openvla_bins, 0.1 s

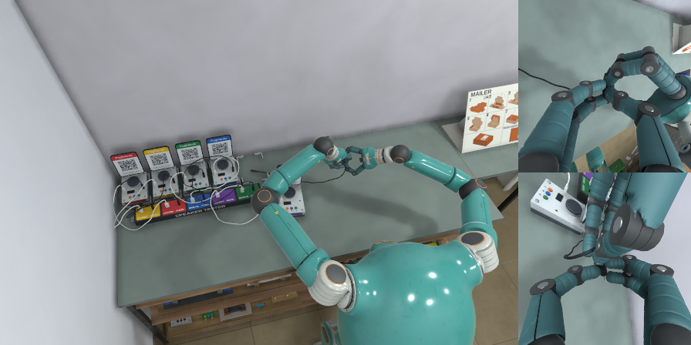R 352 -46 1525, -78 10 62, -19 -98 -7, 5, tips 0 -14 129, 12 8 131, -12 9 131. L 341 -39 1497, 47 23 85, 86 -32 -39, 0, tips 0 8 145, 12 -6 146, -12 -1 145. Base. Camera 1388, -1 -59 -80

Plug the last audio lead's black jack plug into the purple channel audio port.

128 128 128 128 128 128 0 128 128 128 128 128 128 128 128 128 128 128 128 128 128 128 15 128 135 130 128 122 130 128 121 130 128 128 128
